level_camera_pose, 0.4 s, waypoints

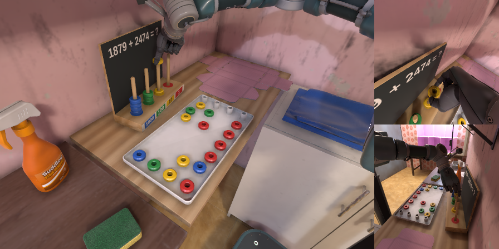R -78 286 668, -37 93 6, 15 0 99, 18, tips 15 24 124, 15 68 125, 6 45 63, -10 42 56, -22 42 51. Camera 457, 4 65 76, 100 -6 0
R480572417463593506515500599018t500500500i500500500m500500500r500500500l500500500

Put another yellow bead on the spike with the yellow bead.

R480584417463593506515500599002t501512497i501489498r500499501
